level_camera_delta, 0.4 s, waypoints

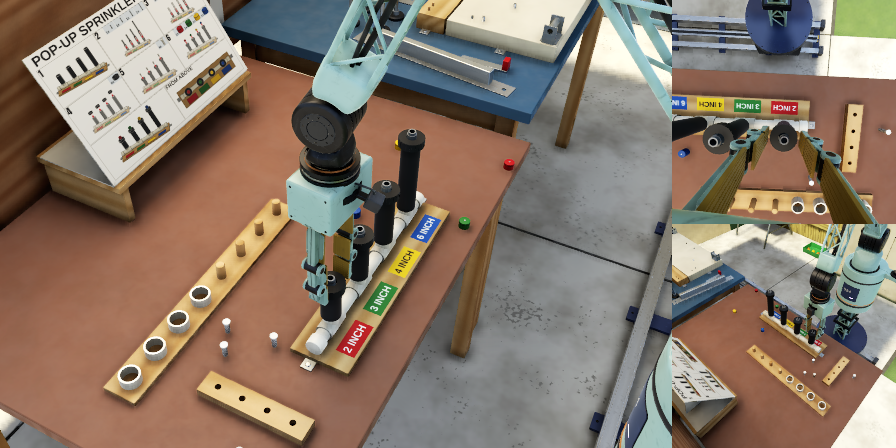R -6 960 872, 0 100 0, -55 0 -84, 60. Camera 1109, 0 69 72, 100 0 0

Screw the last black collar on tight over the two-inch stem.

R500500501500501500485
